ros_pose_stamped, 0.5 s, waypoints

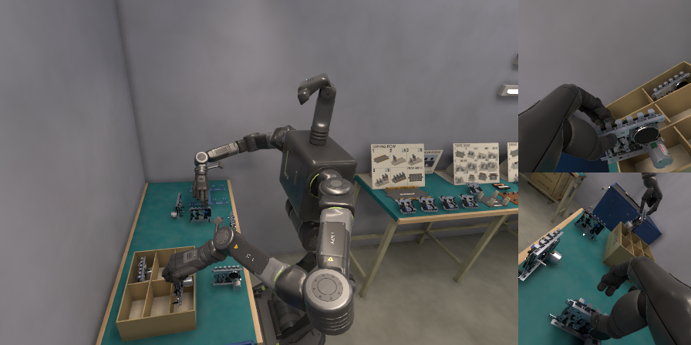R 392 -267 899, 1 26 -97, 4 97 26, 33, tips 15 24 125, 23 71 125, 6 72 125, -10 40 66, -22 39 59. L 485 235 1001, 26 -10 -96, -97 -2 -26, 10, tips 16 -33 125, 24 -57 125, 6 -60 126, -10 -43 55, -22 -42 51. Base. Camera 402 788 1686, -22 -84 -50, -98 21 8
right_pose: {position: {x: 0.3919, y: -0.2668, z: 0.8993}, orientation: {x: 0.019, y: 0.991, z: 0.129, w: 0.004}}
right_gripper: {position: 0.0328}
right_thumb: {thumb_x: 0.0146, thumb_y: 0.0237, thumb_z: 0.1248}
right_index: {index_x: 0.0234, index_y: 0.0712, index_z: 0.1255}
right_middle: {middle_x: 0.0061, middle_y: 0.0718, middle_z: 0.1253}
right_ring: {ring_x: -0.0098, ring_y: 0.0400, ring_z: 0.0660}
right_little: {little_x: -0.0215, little_y: 0.0394, little_z: 0.0594}
left_pose: {position: {x: 0.4847, y: 0.2349, z: 1.0011}, orientation: {x: -0.702, y: 0.698, z: -0.129, w: 0.057}}
left_gripper: {position: 0.0104}
left_thumb: {thumb_x: 0.0157, thumb_y: -0.0334, thumb_z: 0.1246}
left_index: {index_x: 0.0235, index_y: -0.0572, index_z: 0.1253}
left_middle: {middle_x: 0.0057, middle_y: -0.0605, middle_z: 0.1258}
left_ring: {ring_x: -0.0097, ring_y: -0.0431, ring_z: 0.0555}
left_little: {little_x: -0.0220, little_y: -0.0417, little_z: 0.0505}
base: {forward: 0.0000, left: 0.0000, turn_left: 0.000}

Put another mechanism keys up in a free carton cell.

right_pose: {position: {x: 0.3857, y: -0.2680, z: 0.8665}, orientation: {x: 0.024, y: 0.991, z: 0.130, w: 0.005}}
right_gripper: {position: 0.0147}
right_thumb: {thumb_x: 0.0147, thumb_y: 0.0338, thumb_z: 0.1248}
right_index: {index_x: 0.0234, index_y: 0.0618, index_z: 0.1255}
right_middle: {middle_x: 0.0061, middle_y: 0.0624, middle_z: 0.1253}
right_ring: {ring_x: -0.0099, ring_y: 0.0400, ring_z: 0.0660}
right_little: {little_x: -0.0209, little_y: 0.0394, little_z: 0.0588}
left_pose: {position: {x: 0.4857, y: 0.2377, z: 0.9992}, orientation: {x: -0.699, y: 0.678, z: -0.227, w: -0.022}}
left_gripper: {position: 0.0000}
left_thumb: {thumb_x: 0.0175, thumb_y: -0.0565, thumb_z: 0.1163}
left_index: {index_x: 0.0217, index_y: -0.0472, index_z: 0.1211}
left_middle: {middle_x: 0.0052, middle_y: -0.0447, middle_z: 0.1178}
left_ring: {ring_x: -0.0099, ring_y: -0.0425, ring_z: 0.0556}
left_little: {little_x: -0.0215, little_y: -0.0413, little_z: 0.0514}
base: {forward: -0.0002, left: 0.0001, turn_left: 0.000}
